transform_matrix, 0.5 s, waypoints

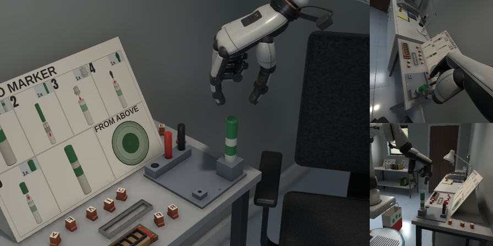R 557 -108 218, 5 4 -100, 64 77 6, 28, tips 21 32 176, 21 101 178, 9 61 104, -14 57 94, -30 55 84. Camera -64 743 812, 57 -63 -53, -74 -67 -1
matrix: -0.766 0.641 0.048 0.557 0.643 0.765 0.036 -0.108 -0.014 0.059 -0.998 0.218; gripper: 0.028; thumb: 0.021 0.032 0.176; index: 0.021 0.101 0.178; middle: 0.009 0.061 0.104; ring: -0.014 0.057 0.094; little: -0.030 0.055 0.084

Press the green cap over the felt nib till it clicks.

matrix: -0.766 0.641 0.044 0.528 0.642 0.765 0.038 -0.103 -0.009 0.057 -0.998 0.252; index: 0.021 0.100 0.178; middle: 0.009 0.061 0.105; little: -0.030 0.056 0.085
